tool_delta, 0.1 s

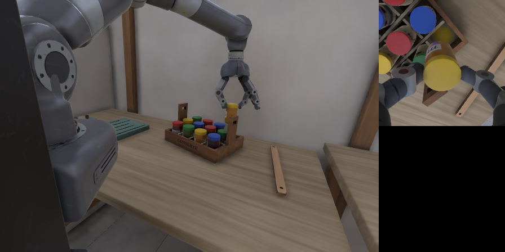R 190 161 773, 5 100 -1, 100 -5 3, 42, tips 0 -34 175, 30 108 170, 0 32 177, -30 95 176. Base. Camera 364, 2 33 94, 100 -5 0

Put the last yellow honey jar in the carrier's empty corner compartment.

R506510516499501500485t500525491i500501500m500463485r500500500 B500500500
